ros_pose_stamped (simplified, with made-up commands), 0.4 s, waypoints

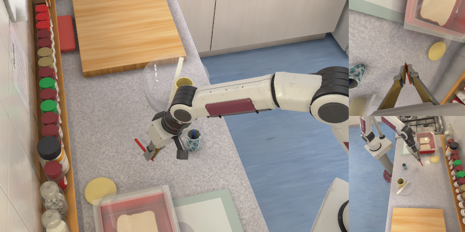R 648 179 83, 34 11 -93, 35 91 23, 9. Camera 248 727 1117, 31 -54 -78, -85 -52 1
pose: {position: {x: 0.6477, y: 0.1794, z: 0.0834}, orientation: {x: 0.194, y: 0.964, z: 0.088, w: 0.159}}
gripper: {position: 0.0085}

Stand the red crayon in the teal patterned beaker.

pose: {position: {x: 0.6281, y: 0.1589, z: 0.1377}, orientation: {x: 0.462, y: 0.831, z: 0.239, w: 0.198}}
gripper: {position: 0.0059}
